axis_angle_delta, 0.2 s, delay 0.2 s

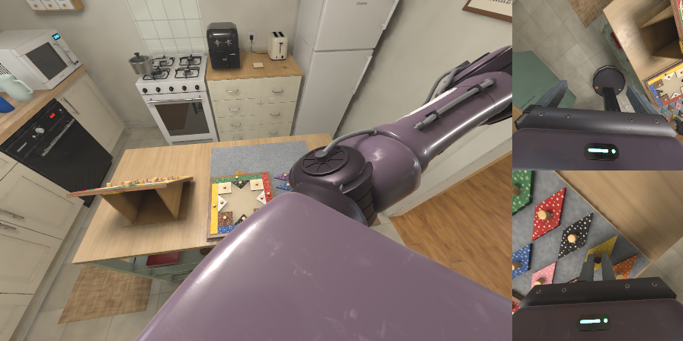R 43 -506 39, -2 -17 -99, -100 8 0, 13. L 510 222 452, 0 0 -100, 0 -100 0, 110. Base. Head -57 52. Camera 94 -65 718, 33 -51 -79, -84 -54 0

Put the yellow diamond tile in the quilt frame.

right position: 4.3 0.6 3.8; rotation: -0.02 -0.02 1.00 12.8; gripper: 0.8
left position: -0.1 0.1 0.0; rotation: -0.95 0.31 -0.05 0.1
base: 0.0 0.0 0.0
